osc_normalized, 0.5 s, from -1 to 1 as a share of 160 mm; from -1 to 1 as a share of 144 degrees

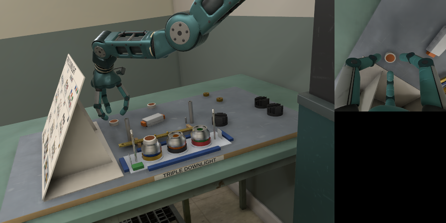R 480 438 883, 0 0 -100, -94 -34 0, 50, tips 0 -33 153, 29 17 153, -30 17 152. Base. Camera -470 389 1219, 92 -13 -36, -19 -98 -11

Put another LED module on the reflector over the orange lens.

[0.000, 0.003, -0.161, 0.000, 0.000, 0.000, 0.54, 0.000, 0.048, 0.000, -0.042, -0.024, 0.000, 0.033, -0.019, 0.000, 0.000, 0.000, 0.000]
